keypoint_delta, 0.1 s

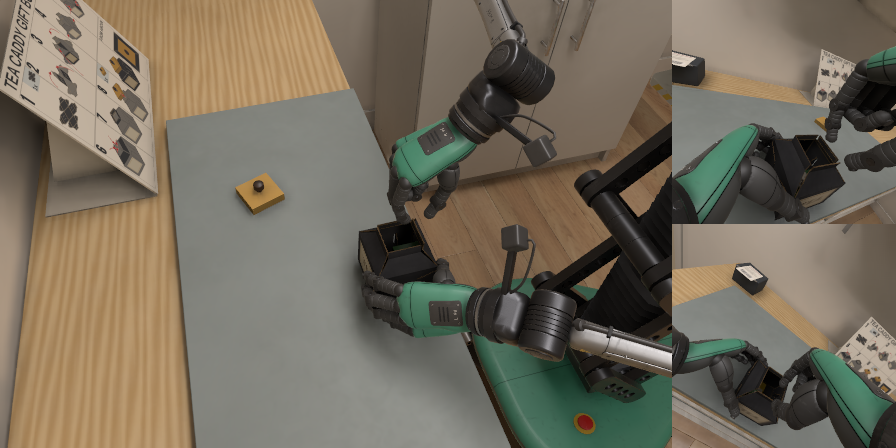R 99 586 498, -2 100 -1, -96 -2 -26, 9, tips 15 30 124, 16 64 125, 6 43 74, -10 40 66, -22 39 60. L 85 668 457, -20 57 80, 97 0 24, 93, tips 16 9 124, 21 -99 125, 4 -97 126, -12 -98 122, -28 -93 108. Base. Camera 742, -1 77 63, 100 2 0

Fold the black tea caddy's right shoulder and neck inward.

R499500500497501499505501501t500500500i500500500m500499499r500500500l500500500 L500504500487500496517502504t499484503i499509501m500509500r500501500l500500500 B500500500
